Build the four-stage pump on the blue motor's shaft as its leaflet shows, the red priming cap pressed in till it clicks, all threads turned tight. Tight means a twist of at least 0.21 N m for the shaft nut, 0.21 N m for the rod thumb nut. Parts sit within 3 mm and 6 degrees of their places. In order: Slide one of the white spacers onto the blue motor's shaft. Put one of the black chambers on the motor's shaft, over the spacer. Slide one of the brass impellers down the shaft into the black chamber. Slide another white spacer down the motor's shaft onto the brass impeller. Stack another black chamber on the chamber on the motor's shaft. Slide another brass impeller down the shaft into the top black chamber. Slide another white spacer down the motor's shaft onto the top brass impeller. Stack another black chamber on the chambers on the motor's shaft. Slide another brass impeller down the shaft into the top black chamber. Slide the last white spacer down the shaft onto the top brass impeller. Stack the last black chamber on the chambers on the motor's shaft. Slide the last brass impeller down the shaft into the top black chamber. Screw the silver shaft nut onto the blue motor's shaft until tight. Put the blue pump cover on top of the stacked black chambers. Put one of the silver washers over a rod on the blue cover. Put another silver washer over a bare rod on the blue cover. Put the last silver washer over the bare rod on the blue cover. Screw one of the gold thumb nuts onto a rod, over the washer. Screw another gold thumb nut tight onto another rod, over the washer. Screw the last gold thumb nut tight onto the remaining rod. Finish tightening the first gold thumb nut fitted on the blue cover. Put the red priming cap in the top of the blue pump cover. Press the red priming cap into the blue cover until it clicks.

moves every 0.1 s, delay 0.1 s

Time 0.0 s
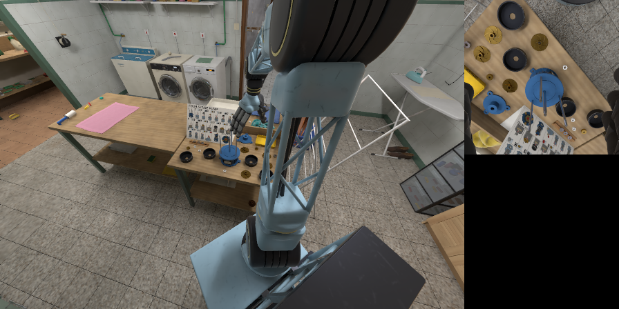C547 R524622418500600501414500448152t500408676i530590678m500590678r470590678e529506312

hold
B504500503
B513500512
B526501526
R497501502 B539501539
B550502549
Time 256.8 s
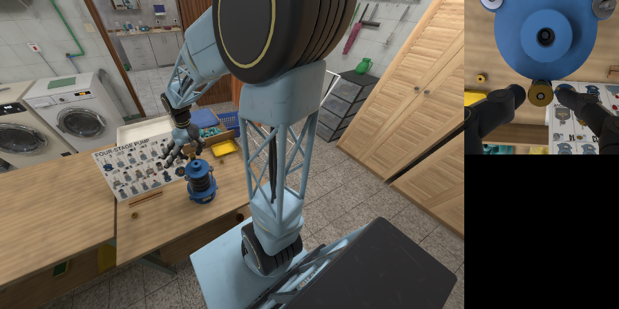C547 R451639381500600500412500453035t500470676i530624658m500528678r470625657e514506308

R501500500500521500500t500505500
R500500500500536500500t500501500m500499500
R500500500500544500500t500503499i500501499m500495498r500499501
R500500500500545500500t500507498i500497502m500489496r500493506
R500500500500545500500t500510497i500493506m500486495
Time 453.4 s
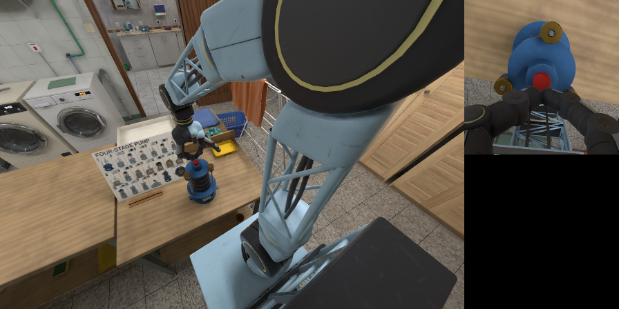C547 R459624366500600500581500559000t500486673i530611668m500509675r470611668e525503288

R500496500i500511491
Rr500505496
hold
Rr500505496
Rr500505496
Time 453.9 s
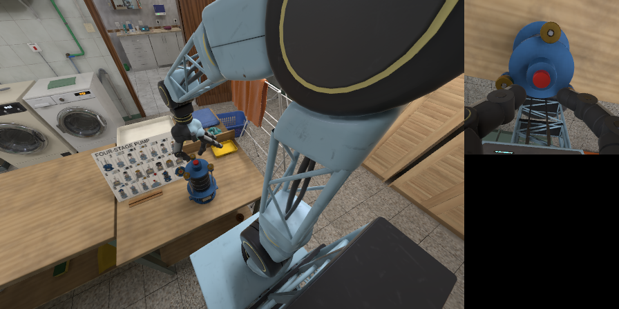C547 R459623366500600500581500559035t500470676i530625657m500528678r470620662e526503287

R500504500r500505496
R500509500
R500516500
R500520500
R500520500t500503500m500496500
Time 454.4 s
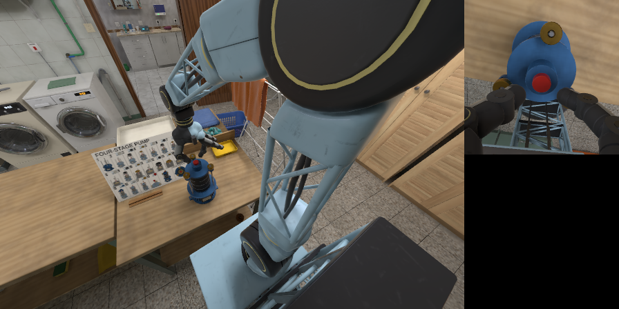C547 R459627366500600500581500559036t500469676i530625657m500528678r470623658e525503288

R500517500t500506500m500495500
R500512499t500510500m500495500
Rt500504500m500495500
R500501500t500504500m500499500
Rt500501500m500496499
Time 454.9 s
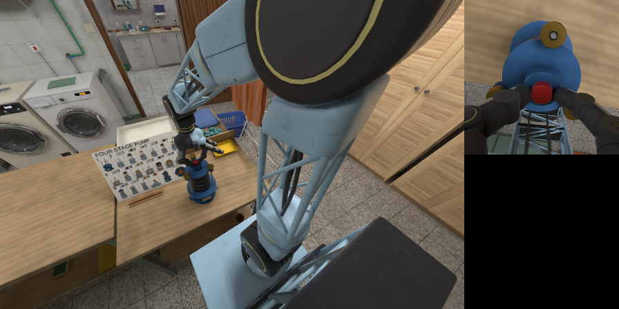C547 R459633366500600500581500559026t500476676i530625657m500525679r470623659e522503291

Rt500504499i500497503m500492497r500499501
Ri500493506m500491497r500494505
Ri500492507r500492506
Ri500492506r500492507
R500499500i500492506r500492506
Rr500492505
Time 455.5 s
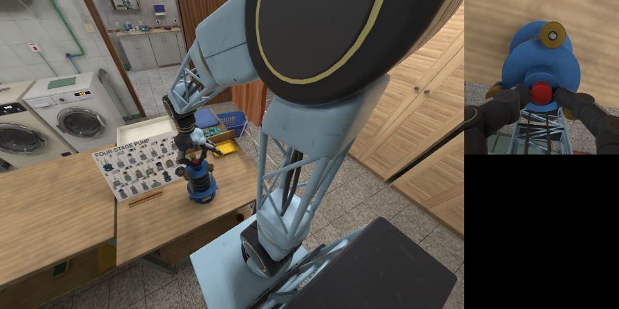C547 R459633366500600500581500558025t500476676i530616665m500525678r470615665e522503291

R499498500i500493505r500494504
Ri500494504r500496503
R500498500r500495503
Rr500497502
R500499500t500504499i500498501m500494499r500499500
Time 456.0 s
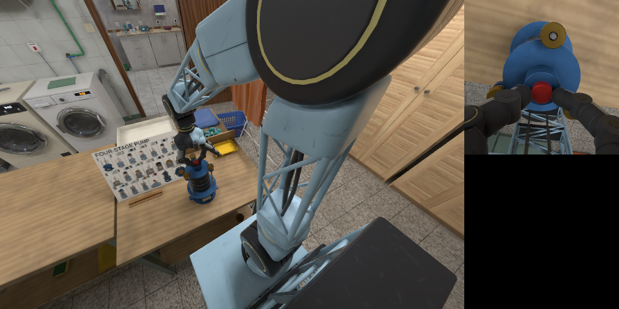C547 R459633366500600500581500559021t500477676i530607670m500521677r470606671e523503291

Ri500498501r500499500
Ri500498501
Rm500495498
Rt500501500i500501500m500498500r500501500
Rt500499500m500501500
hold
Rt500498500
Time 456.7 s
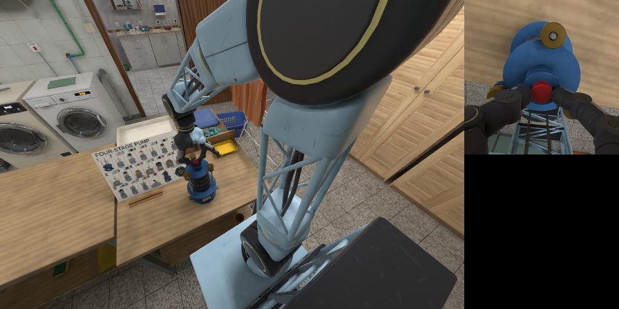C547 R459633366500600500581500559022t500477676i530607671m500522678r470605672e523503291

Rt500498500m500501500
Rt500496500i500501499m500503500
Rt500493500i500505496m500507500r500506496
Rt500490500i500508495m500510500r500511492
Rt500488500i500511492m500512500r500512491
Rt500487500i500512490m500512500r500512491
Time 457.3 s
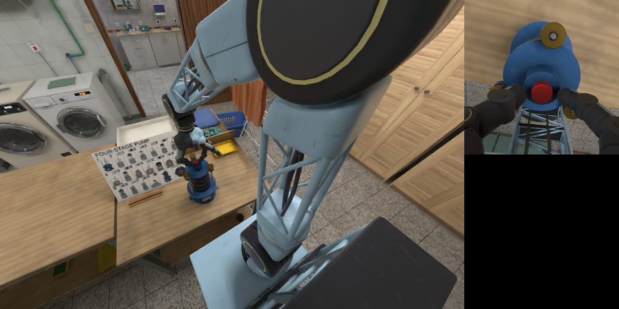C547 R459633366500600500581500558042t500467676i530613667m500532678r470614666e523503291

Rt500487500i500511491m500512500r500510492
Rt500489500m500510500
Rr500504497
hold
Ri500501499r500501499
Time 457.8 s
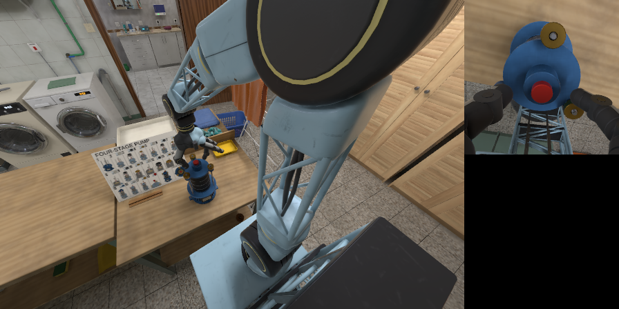C547 R459633366500600500581500558069t500453676i530624657m500545678r470625657e523503291

R500499500
R501493499r500502498
R501485498
R503472494
R505464490
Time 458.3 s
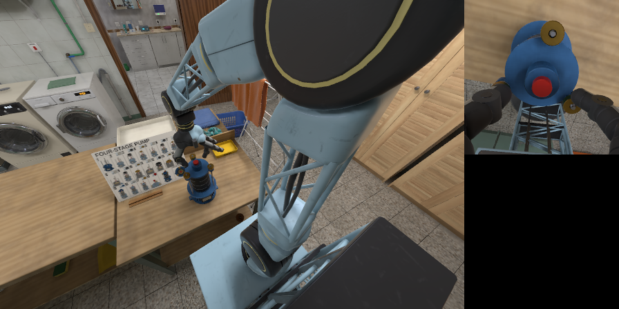C547 R459629365500600500581500558070t500453676i530625657m500545678r470622659e524503289

R509459483
R511461479
R511467478
R510475480
R508483484
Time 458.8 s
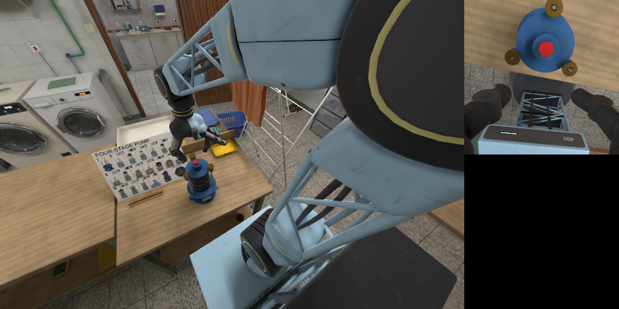C547 R464609355500600501581500558070t500453676i530625657m500546678r470622659e537503273

R506490489
R503495495
hold
hold
hold
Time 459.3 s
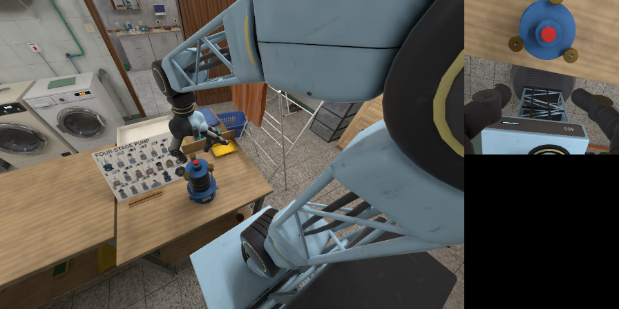C547 R465606352500600500581500559070t500453676i530625657m500546678r470622659e539504270

hold
hold
hold
hold
hold
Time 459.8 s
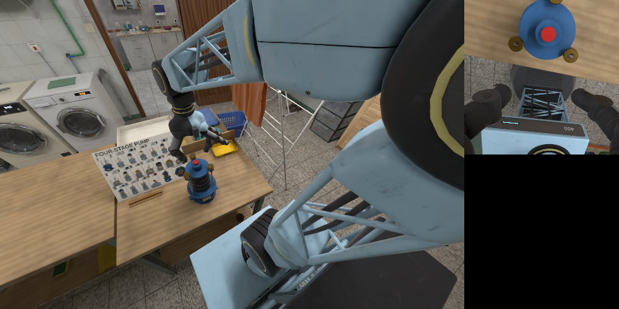C547 R465606352500600500581500559070t500453676i530625657m500546678r470622659e539504270

hold
hold
hold
hold
hold
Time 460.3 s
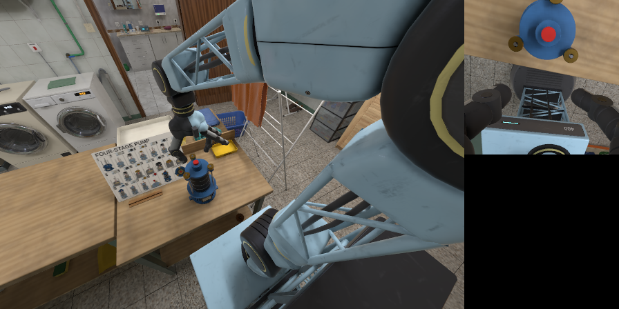C547 R465606352500600500581500559070t500453676i530625657m500546678r470622659e539504270

done
